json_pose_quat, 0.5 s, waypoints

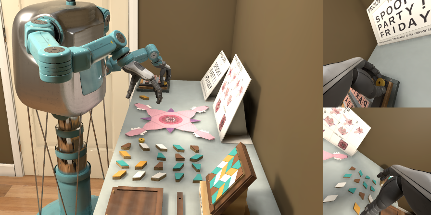R 419 -182 257, 0 0 -100, 100 0 0, 96, tips 15 -12 123, 21 106 124, 4 106 125. L 285 610 54, 1 0 -100, -35 -94 0, 23, tips 15 -28 125, 24 -65 126, 6 -67 126. Base. Camera 814 -1369 733, -25 89 -38, 96 27 3
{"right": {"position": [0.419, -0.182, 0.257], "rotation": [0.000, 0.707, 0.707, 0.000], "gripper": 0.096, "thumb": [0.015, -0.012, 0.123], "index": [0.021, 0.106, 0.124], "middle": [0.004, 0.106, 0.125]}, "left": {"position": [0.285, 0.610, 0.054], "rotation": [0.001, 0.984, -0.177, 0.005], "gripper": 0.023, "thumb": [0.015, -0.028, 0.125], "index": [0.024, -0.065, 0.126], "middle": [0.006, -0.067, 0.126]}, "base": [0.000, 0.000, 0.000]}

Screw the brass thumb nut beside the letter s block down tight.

{"left": {"rotation": [0.000, 0.999, 0.040, 0.002], "gripper": 0.005, "thumb": [0.015, -0.034, 0.124], "index": [0.023, -0.058, 0.125], "middle": [0.006, -0.062, 0.125]}, "base": [0.000, -0.001, 0.000]}
